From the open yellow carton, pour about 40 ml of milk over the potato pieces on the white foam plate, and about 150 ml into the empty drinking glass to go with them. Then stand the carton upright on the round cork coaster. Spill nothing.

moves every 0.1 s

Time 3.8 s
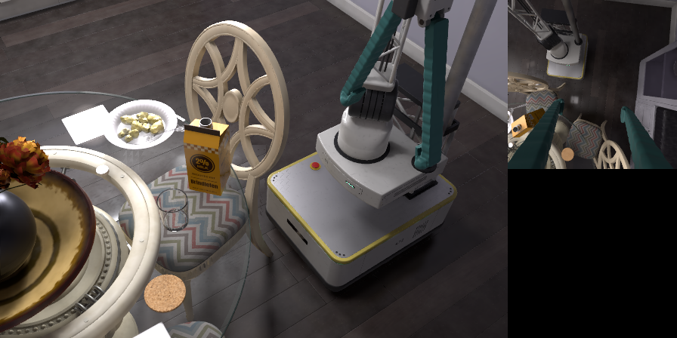C548 R566673428500600500555500416190e596598550

hold
R498501502501499500500
R496504504503497500500
R492508506505494501500
R489512509508491502495
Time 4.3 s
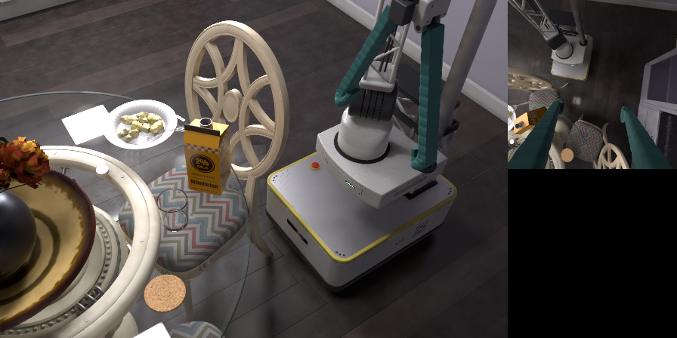C548 R564676431499600505560504420189e595598548

R485515512510488502500
R483517513511487502500
R482517515512486502500
R482518515513486502496
R482519514513486503500
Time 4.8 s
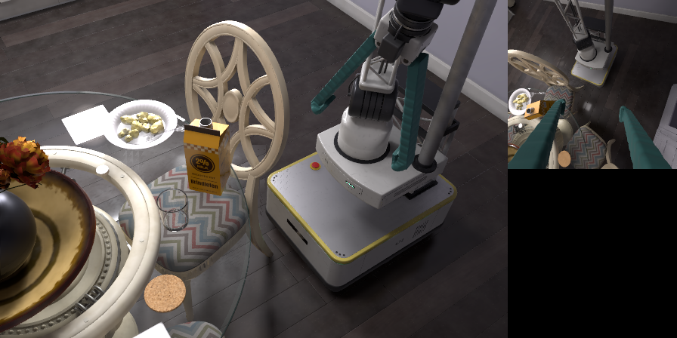C548 R555685438493597524577520440181e593600538

R482518515513486503500
R482518515512486503500
R481518515512486503496
R482517515512486503500
R481518514512485503500
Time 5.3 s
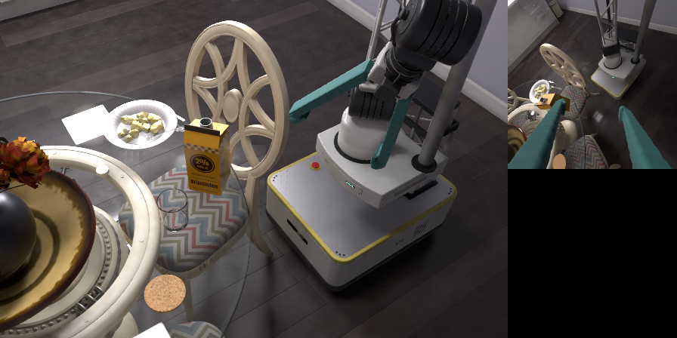C548 R545695445481589541588534467177e592602529

R481517515512485503500
R482517515512486503495
R482518514512486503500
R482518514512486502500
R482517514512486502500
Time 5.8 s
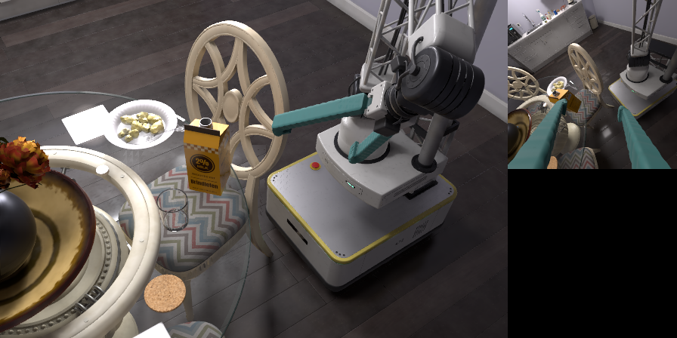C548 R536704453465578552591541500172e593604524

R481517514511486502496
R481517514511486502500
R481517514511486502500
R482517513511485502500
R481517514511485502495
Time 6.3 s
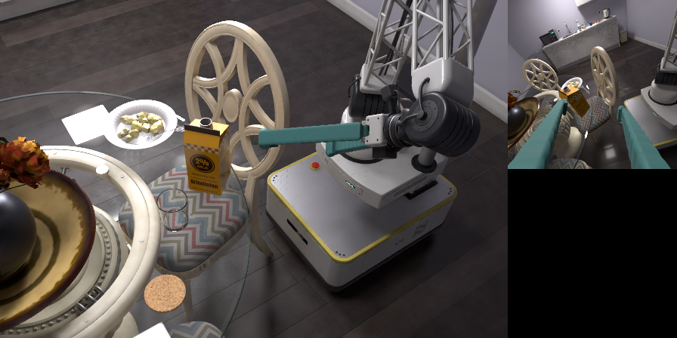C548 R526713460448564556586541532167e595604522

R481517514511486502500
R481517513511486502500
R481517513511485502500
R481517513511485502496
R480516513510486501500
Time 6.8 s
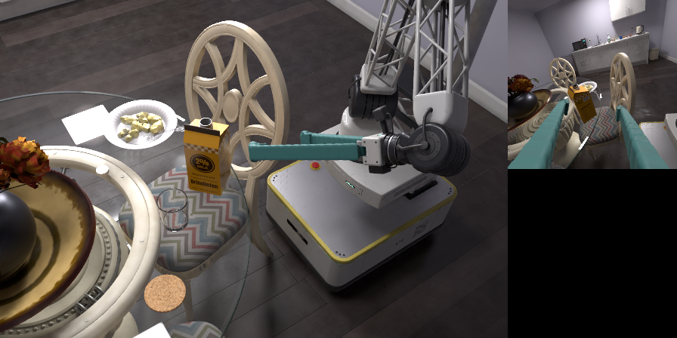C548 R515723467431550553572534561159e597605522

R480516512510486501500
R480517512511486501500
R481517512511486501496
R480516512511486501500
R479516512511486501500
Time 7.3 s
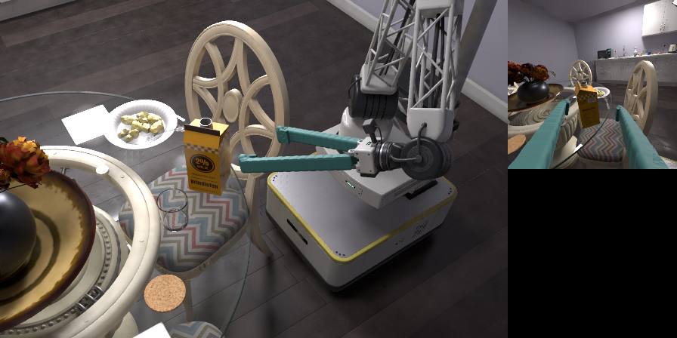C548 R505731474418537543552520583155e598604522

R478516511511486501500
R478515511511486501496
R479514510510486501500
R481513508509488501500
R484510506507490500500
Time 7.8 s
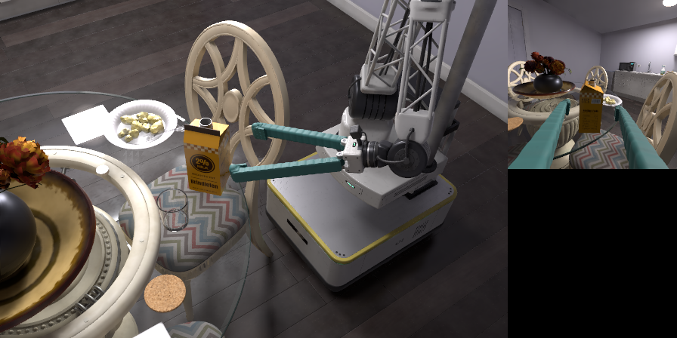C548 R494739479408527528530504595151e597605521

R488507504506493500500
R493504502503496500500
hold
R500500501500500499500
hold
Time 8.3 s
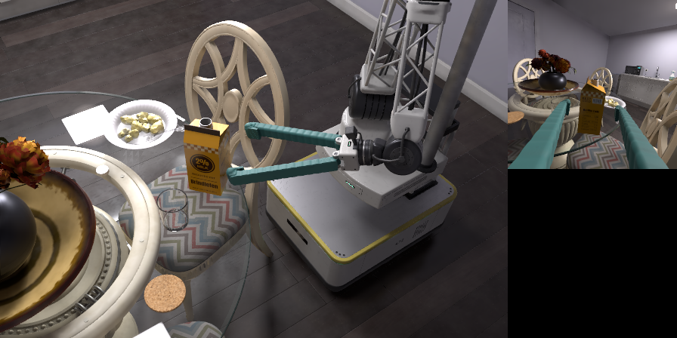C548 R491741479406526524525500597151e597605522

hold
R493502502
R485504504500500500497
R476506506
R470508507500500500480
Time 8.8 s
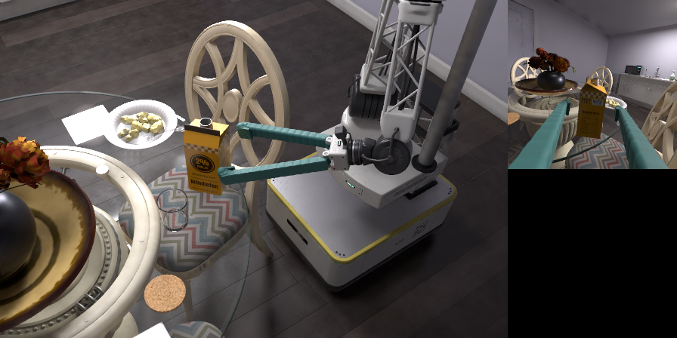C548 R484743481407526525526500597147e594605521

R464510509
R463510509500500500476
R466509509
R471508507500499501490
R477506506
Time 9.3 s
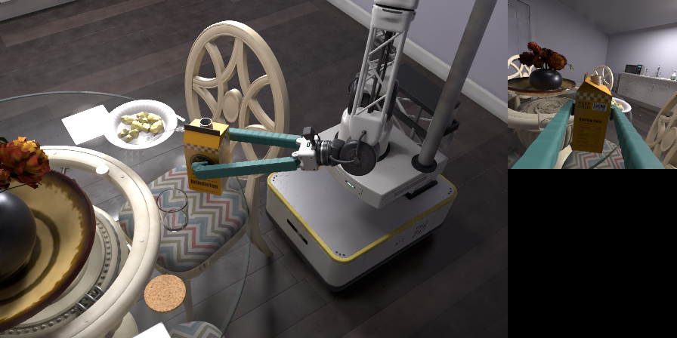C548 R466748486407526525526500597116e584607518

R483504504
R491502503
hold
hold
R500500500500500500464
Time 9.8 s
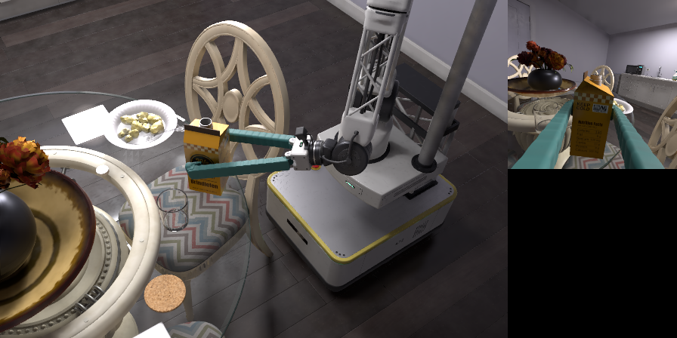C548 R463748487407525525526500597116e581607517

R500500500
hold
hold
hold
hold
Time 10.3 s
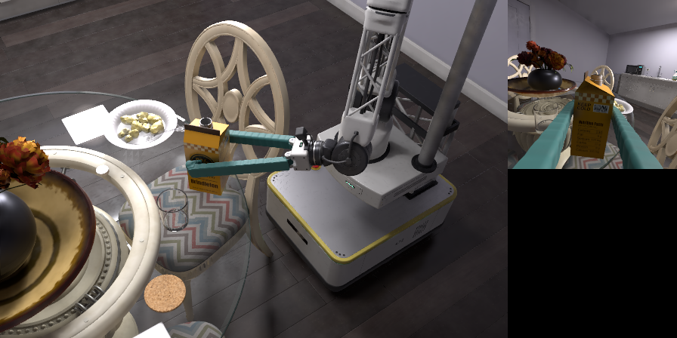C548 R463748487407526525526500597100e581607517

hold
hold
hold
hold
R500499500
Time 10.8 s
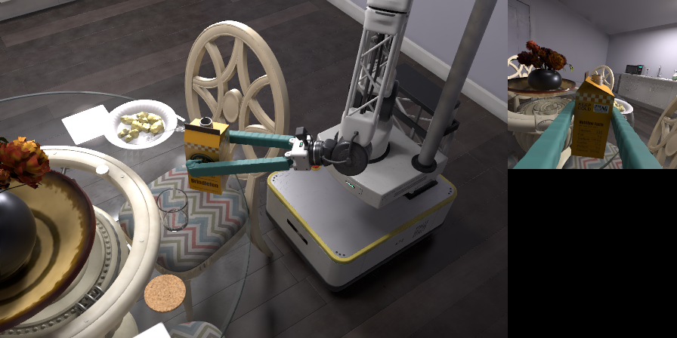C548 R463748487407525525526500597097e581607517

R500494500
R500488500
R500480500
R500475500
R500477500
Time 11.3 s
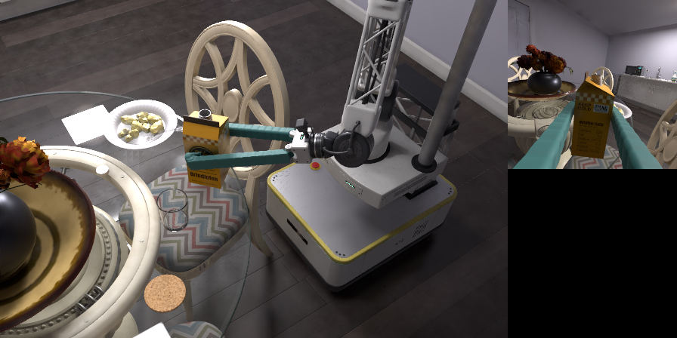C548 R463740487407526525526499597096e584605524

R500483500499499500500
R500490500
hold
hold
hold
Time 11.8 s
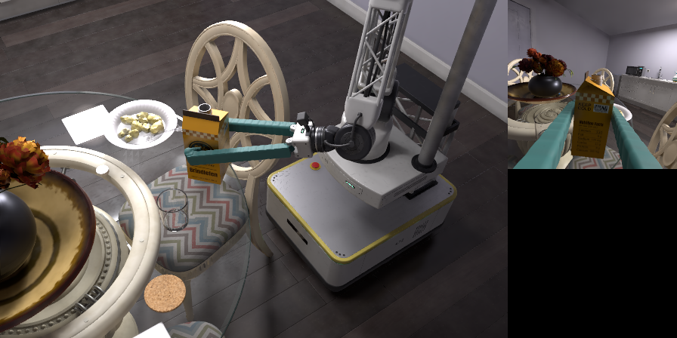C548 R463737487406526524525500597096e585603529

R494498502499501500500
R485497505498501500500
R475496508495500500500
R468494510493499501500
R460492513490500503500
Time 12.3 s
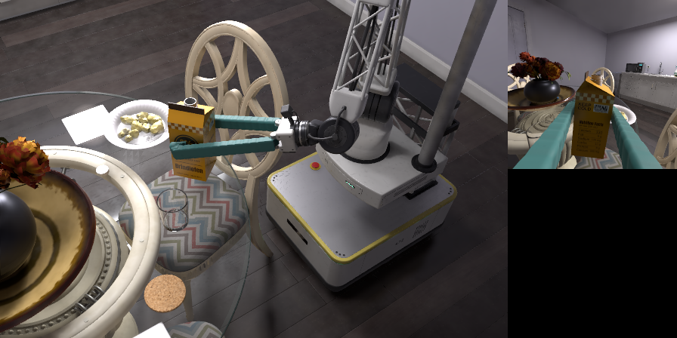C548 R451735490406526523526508596096e582603532

R454492515487501504500
R450493516484501504500
R450493516483501504500
R453494515483501505500
R457495514482502505500
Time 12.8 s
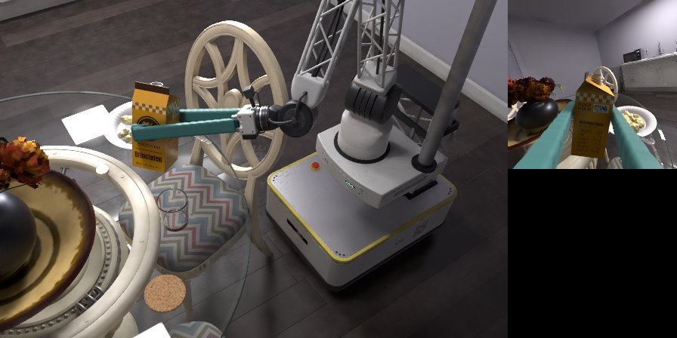C548 R425733498405524518526538589097e573602538

R461498513482502505500
R464499513482502505500
R467502511482502506500
R470504510482502506500
R473507509482502506500
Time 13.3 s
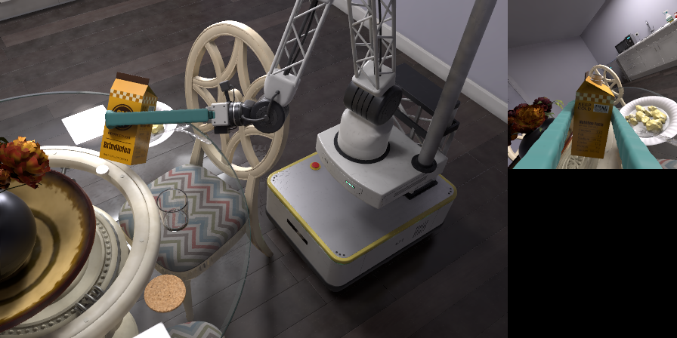C548 R407734503403519514523568570097e561605537

R475510509482502506500
R478513507482502506500
R480514506482501506500
R483514506482501505500
R486513505482501505500
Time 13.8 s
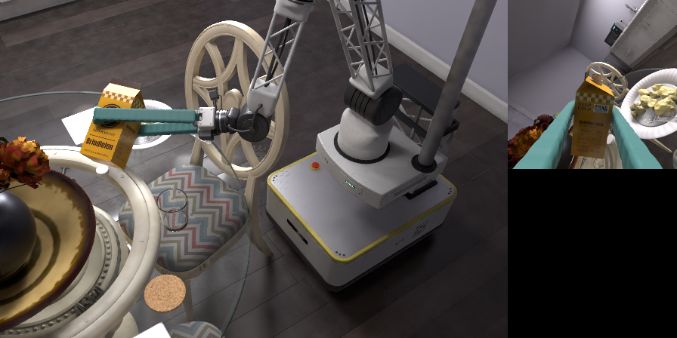C548 R396741507401512510515589543097e545611531

R490510504484501505500
R493507502486501505500
R496504501487501504500
R499502501489501503500
R500502500490500503500
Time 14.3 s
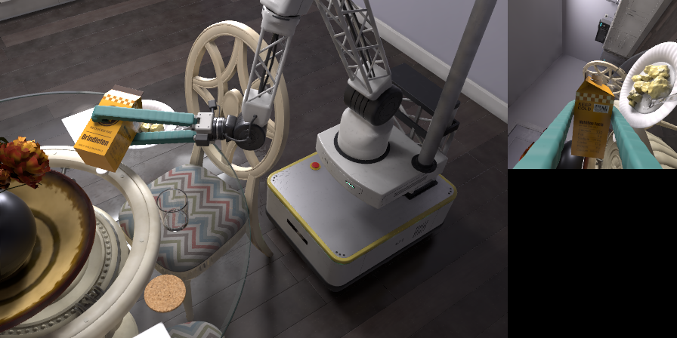C548 R394745508401506508508597521097e535617526

R500501500491500503500
R500500501493500503500
R500500501494501502500
R500500500495501501500
R500499500496500501500
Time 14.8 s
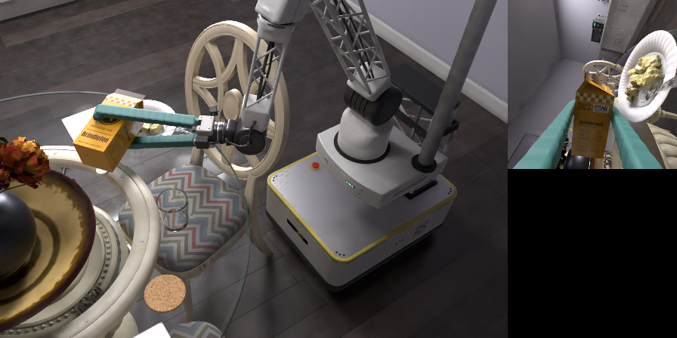C548 R394745508400503508504599510097e531620523

R500499500497500501500
hold
R501499500
hold
hold
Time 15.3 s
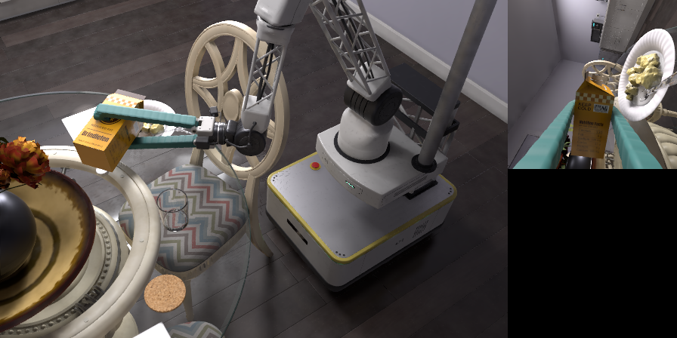C548 R394745508400502508503600508097e530620522

hold
hold
hold
hold
hold
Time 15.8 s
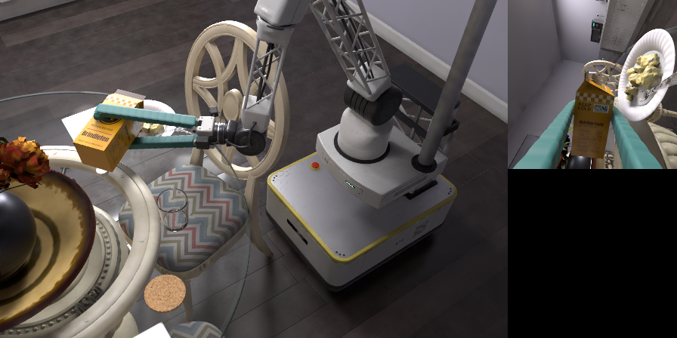C548 R394745508400502508503600508097e530620522

hold
hold
R500499500499500500500
R500499500498500500500
R500499500497500500500
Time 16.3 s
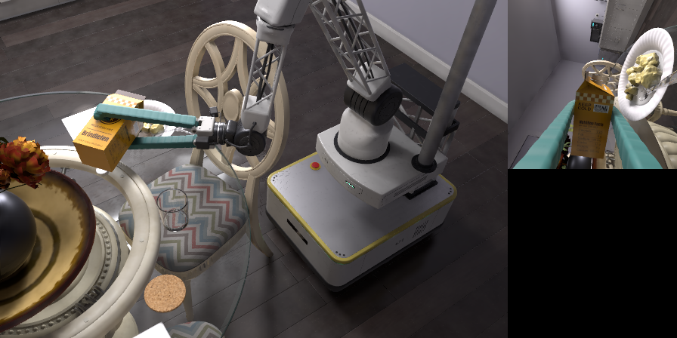C548 R394745508400502508502600507097e530621522

R500499500497500501500
hold
R500499501498500500500
R500499501498500500500
hold
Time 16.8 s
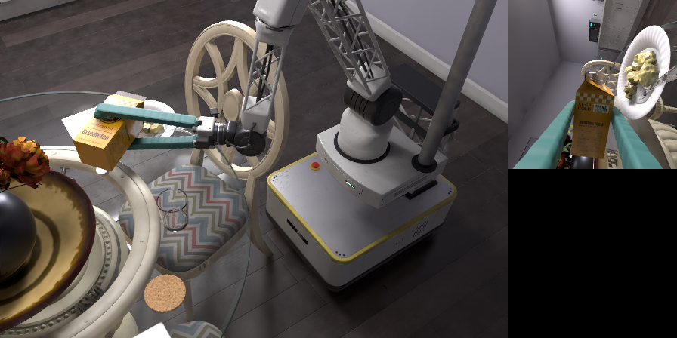C548 R394746508400501508501600503097e529621522

hold
hold
hold
hold
hold
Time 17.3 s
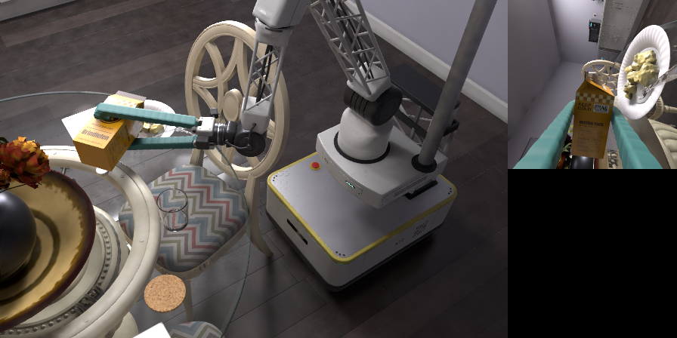C548 R394745508400501508501600503097e529621522

hold
hold
R501498500499500500500
hold
hold
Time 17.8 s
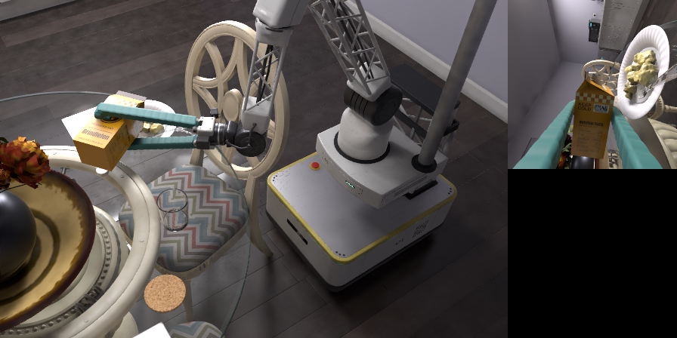C548 R394745508400501508501600503097e529621522

hold
R500498500499500500500
hold
R500498500499500500500
R500498500499500500500
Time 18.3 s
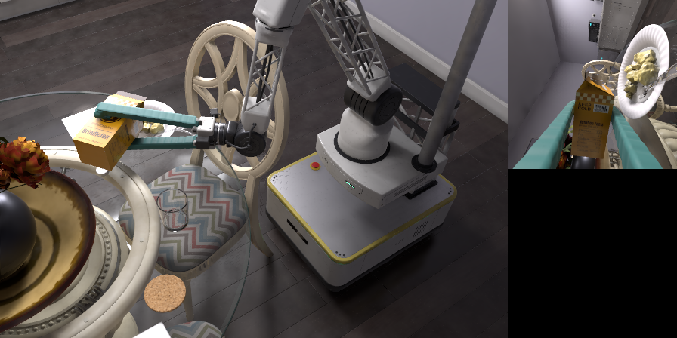C548 R394745508400501508501600502097e529621522

hold
R500498500499500500500
hold
hold
hold
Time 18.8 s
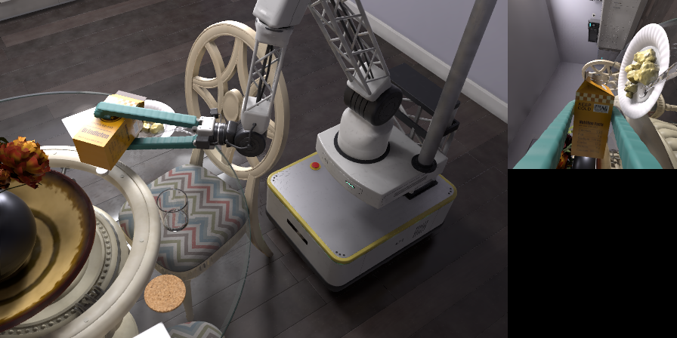C548 R394745508400500508500600501097e529621522

hold
hold
hold
hold
hold
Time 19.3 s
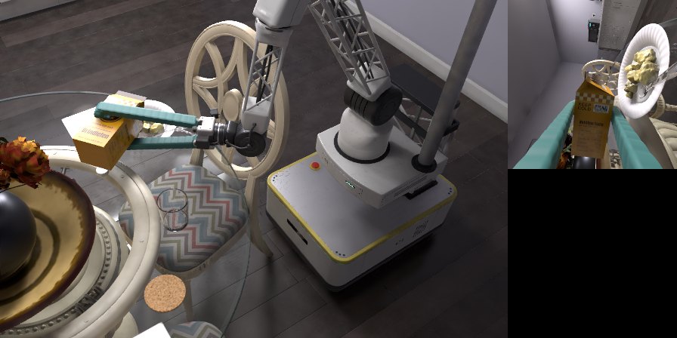C548 R394745508400500508500600501097e529621522

hold
R500499501499500500500
R500498501
R500498500499500500500
R500498500499500500500
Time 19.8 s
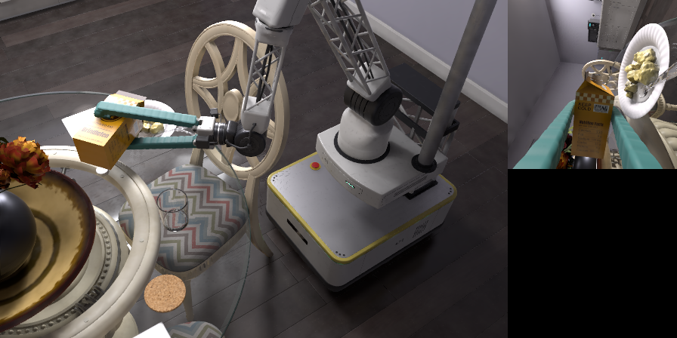C548 R394744508400500508500600500097e529621522

hold
R501498500499500500500
R501498500
R500498500499500500500
hold
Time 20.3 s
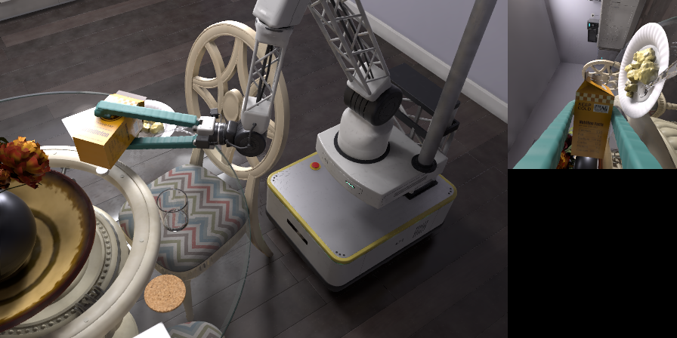C548 R394744508400500508500600499097e529621522

hold
hold
hold
hold
hold
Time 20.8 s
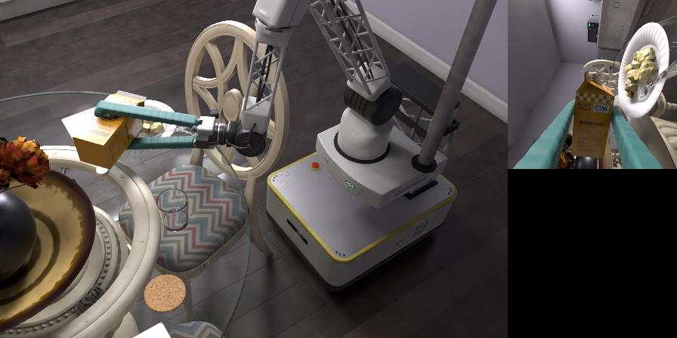C548 R394744508400500508499600499097e529621522

hold
hold
hold
R500499500499500500500
R500498500
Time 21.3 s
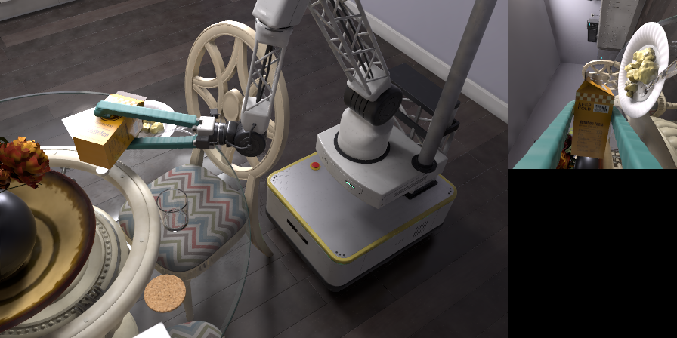C548 R394744508400499508499600499097e529621522

R500498501499500500500
hold
R501498500499500500500
R501498500
R500498500499500500500
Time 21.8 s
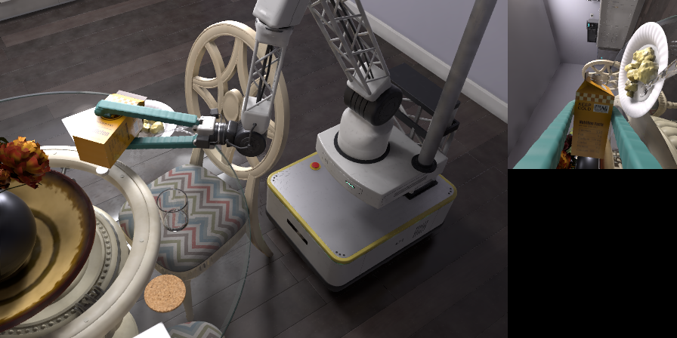C548 R394744508400499508499600498097e529621522

hold
hold
hold
hold
hold
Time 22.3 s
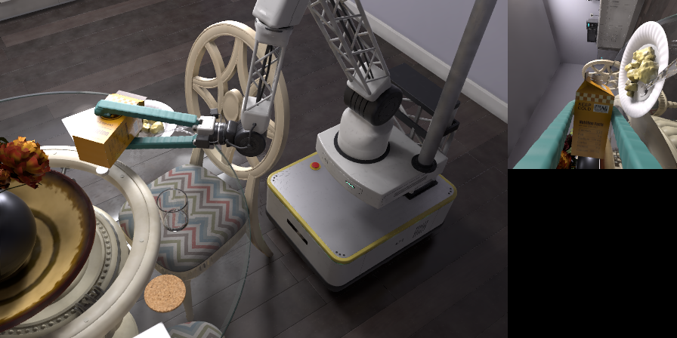C548 R394743508400499508499600497097e529621522

hold
hold
hold
hold
hold
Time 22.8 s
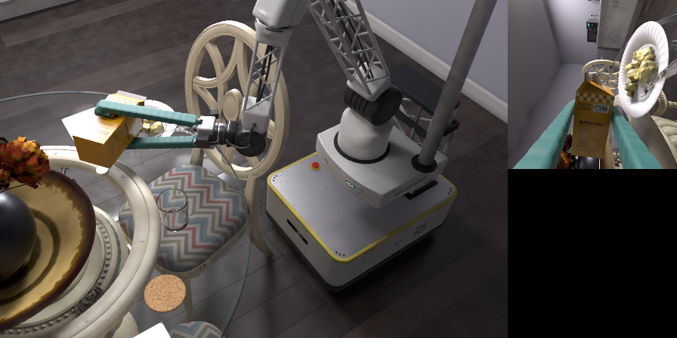C548 R394743508400499508499600497097e529621522

R500498500499500500500
hold
R500498501499500500500
hold
R501498500499500500500
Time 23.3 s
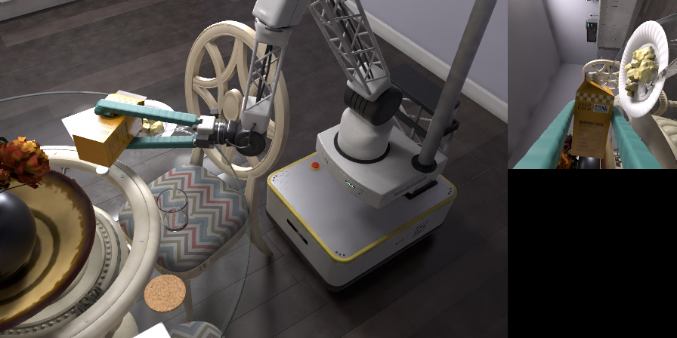C548 R394743508400499508498600496097e529621522

R501498500
R500498500499500500500
hold
hold
hold
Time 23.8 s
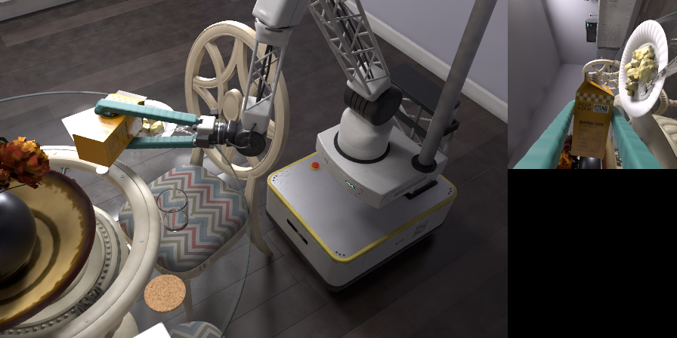C548 R394743508400498508498600495097e529621522

hold
hold
hold
hold
hold
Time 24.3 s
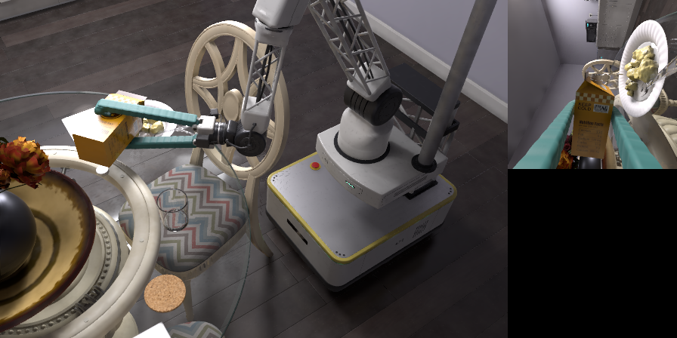C548 R394743508400498508498600495097e529621522

hold
R500498500
hold
R501498500499500500500
hold
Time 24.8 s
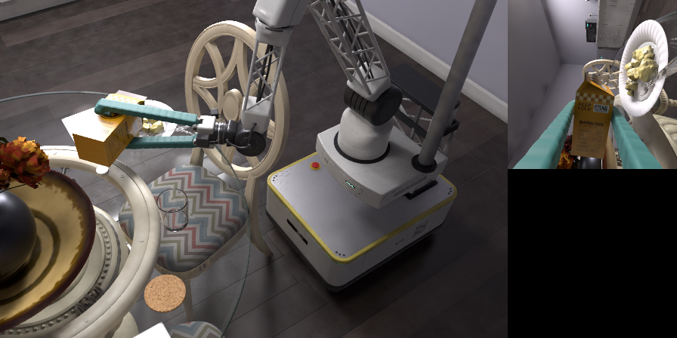C548 R394743508400498508498600495097e529621522

hold
hold
R500498501499500500500
hold
hold
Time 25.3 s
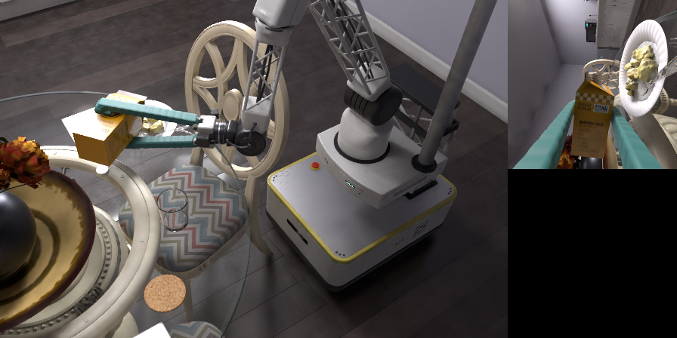C548 R394742508400498508497600494097e529621522

R500499500
hold
hold
R500499500
hold
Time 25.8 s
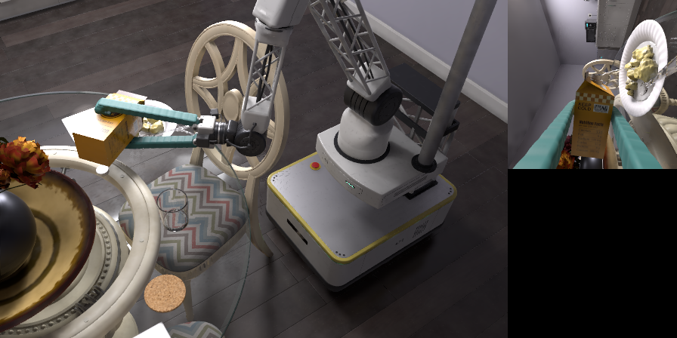C548 R394742508400498508497600494097e529621522

hold
hold
hold
hold
hold
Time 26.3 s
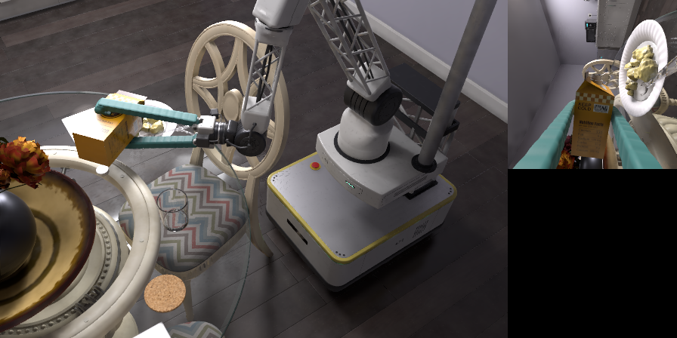C548 R394742508400498508497600494097e529621522

R500498500499500500500
hold
R500498500
hold
hold
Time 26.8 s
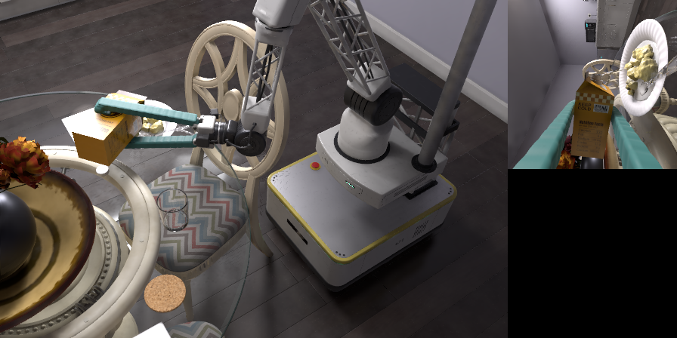C548 R394742508400498508497600493097e529621522

R500499501499500500500
hold
R500501500501500499500
R500503499504500498500
R500505499506500497500
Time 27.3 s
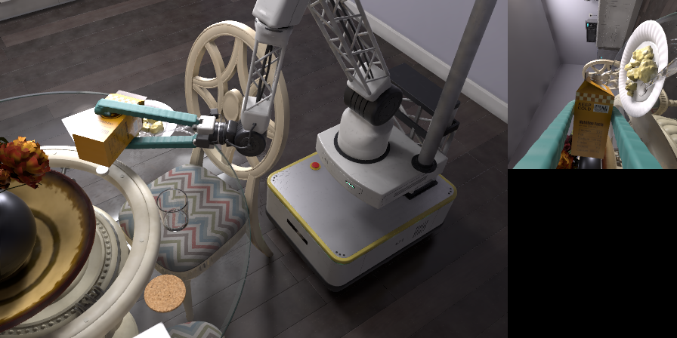C548 R394743508400499508498600496097e528621522

R500506499507500497500
R500505499507500497500
R500502499507500497500
R500500500506500497500
R500499500505500497500
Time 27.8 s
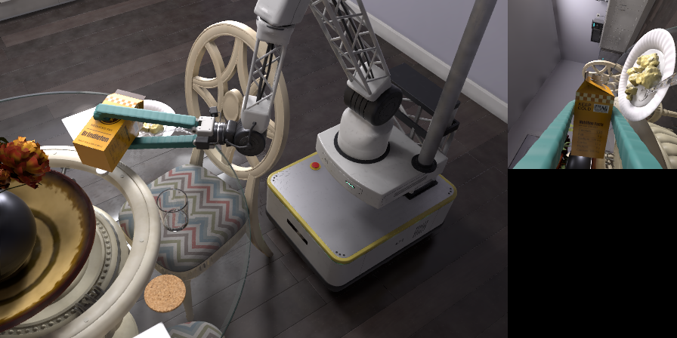C548 R394745508400502508503600509096e530621522

hold
hold
hold
hold
hold
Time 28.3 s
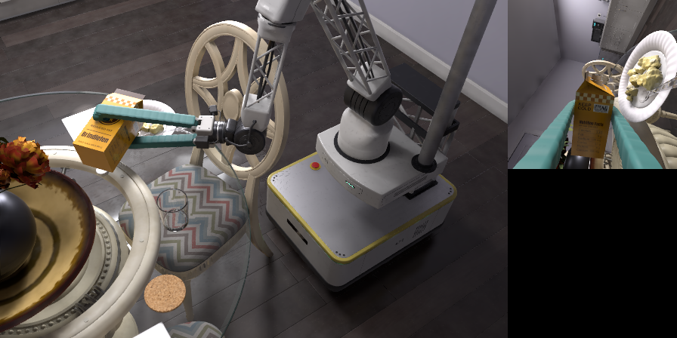C548 R394745508400503508504599511096e531620523

hold
hold
hold
hold
hold
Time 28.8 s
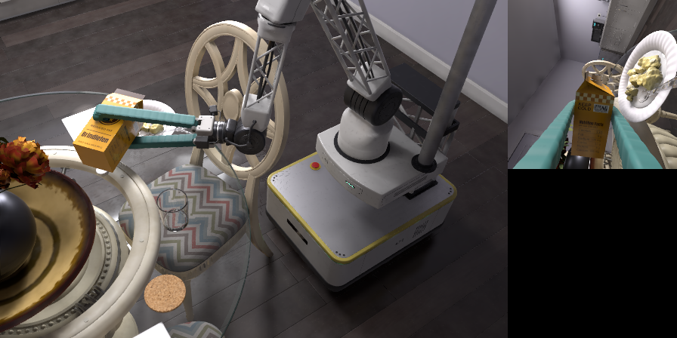C548 R394745508400503508504599511096e531620523

hold
hold
R502494497
R504488493
R506482489
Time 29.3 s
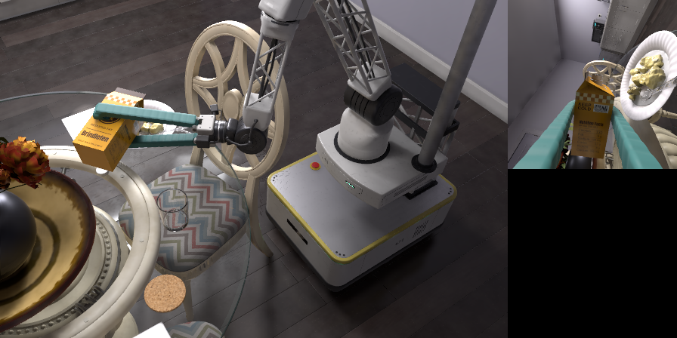C548 R395742506400503509504599511096e533619524

R508479484
R512475479500499500500
R516474474
R521475467
R524477461
